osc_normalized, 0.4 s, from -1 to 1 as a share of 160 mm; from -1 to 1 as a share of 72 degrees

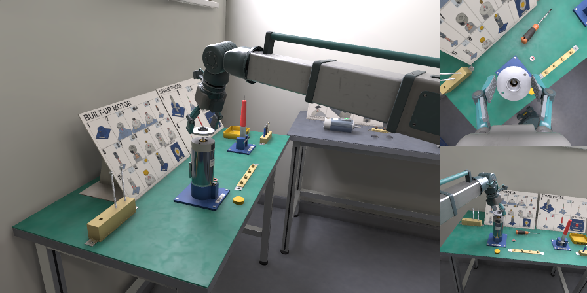R 809 -311 231, 34 -27 -90, -61 -79 0, 68. Base. Camera 452 498 500, 33 -88 -35, -93 -35 2

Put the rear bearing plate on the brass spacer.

[-0.006, 0.005, -0.060, 0.000, 0.000, 0.000, -0.23, 0.000, 0.000, 0.000]
